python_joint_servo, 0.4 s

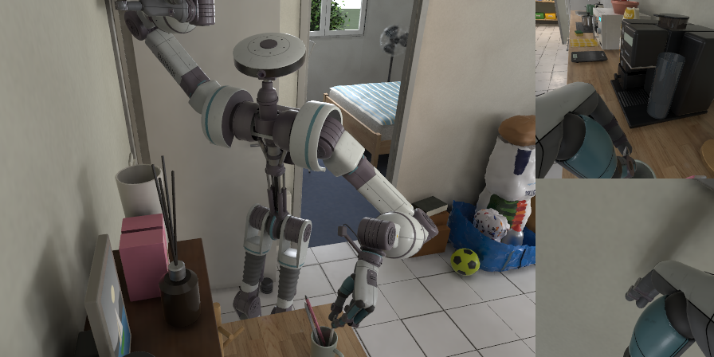R joints 6 129 65 133 -114 72 -1, 412 -111 916, 79 60 11, 60 -80 2, 119, tips 21 -14 152, 30 130 154, 6 130 155. L joints -17 43 36 135 45 -73 65, 465 475 180, 38 -42 -82, -73 -68 1, 0, tips 22 -45 152, 25 -69 154, 8 -55 83. Torso joints 568. Camera 1200 708 997, -76 -45 -47, -52 86 0
right.servo_j([0.106, 2.254, 1.140, 2.316, -1.992, 1.252, -0.012])
right.gripper.move(0.119)
right.move_thumb(0.021, -0.014, 0.152)
right.move_index(0.030, 0.130, 0.154)
right.move_middle(0.006, 0.130, 0.155)
left.servo_j([-0.302, 0.744, 0.621, 2.355, 0.781, -1.271, 1.135])
left.gripper.move(0.000)
left.move_thumb(0.022, -0.045, 0.152)
left.move_index(0.025, -0.069, 0.154)
left.move_middle(0.008, -0.055, 0.083)
torso.move(0.568)

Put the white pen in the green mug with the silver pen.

right.servo_j([0.105, 2.255, 1.139, 2.315, -1.993, 1.251, -0.011])
left.servo_j([-0.303, 0.739, 0.614, 2.352, 0.773, -1.266, 1.133])
left.move_thumb(0.023, -0.049, 0.152)
left.move_index(0.026, -0.065, 0.154)
left.move_middle(0.008, -0.055, 0.082)
